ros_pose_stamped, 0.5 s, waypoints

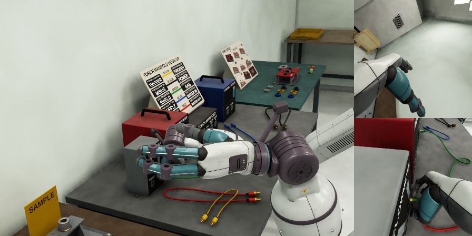R 884 -366 36, 51 10 -86, -41 -85 -34, 0, tips 20 44 132, 32 71 135, 9 56 79. L 691 376 549, 95 -31 10, -31 -95 -2, 119, tips 21 14 152, 30 -130 154, 6 -130 154. Base. Camera 527 1096 881, 18 -92 -36, -98 -17 -4
right_pose: {position: {x: 0.8840, y: -0.3663, z: 0.0364}, orientation: {x: -0.930, y: 0.251, z: -0.240, w: 0.119}}
right_gripper: {position: 0.0000}
right_thumb: {thumb_x: 0.0199, thumb_y: 0.0436, thumb_z: 0.1319}
right_index: {index_x: 0.0320, index_y: 0.0713, index_z: 0.1351}
right_middle: {middle_x: 0.0089, middle_y: 0.0561, middle_z: 0.0787}
left_pose: {position: {x: 0.6909, y: 0.3760, z: 0.5490}, orientation: {x: 0.662, y: -0.112, z: 0.733, w: 0.110}}
left_gripper: {position: 0.1190}
left_thumb: {thumb_x: 0.0214, thumb_y: 0.0136, thumb_z: 0.1519}
left_index: {index_x: 0.0299, index_y: -0.1296, index_z: 0.1536}
left_middle: {middle_x: 0.0058, middle_y: -0.1301, middle_z: 0.1545}
base: {forward: 0.0000, left: 0.0000, turn_left: 0.000}

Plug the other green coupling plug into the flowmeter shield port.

right_pose: {position: {x: 0.8815, y: -0.3658, z: 0.0358}, orientation: {x: -0.931, y: 0.247, z: -0.240, w: 0.119}}
right_gripper: {position: 0.0023}
right_thumb: {thumb_x: 0.0202, thumb_y: 0.0411, thumb_z: 0.1325}
right_index: {index_x: 0.0320, index_y: 0.0726, index_z: 0.1356}
right_middle: {middle_x: 0.0089, middle_y: 0.0561, middle_z: 0.0788}
left_pose: {position: {x: 0.6928, y: 0.3758, z: 0.5474}, orientation: {x: 0.663, y: -0.112, z: 0.732, w: 0.110}}
left_thumb: {thumb_x: 0.0214, thumb_y: 0.0135, thumb_z: 0.1519}
left_index: {index_x: 0.0300, index_y: -0.1295, index_z: 0.1536}
base: {forward: 0.0003, left: -0.0001, turn_left: 0.000}
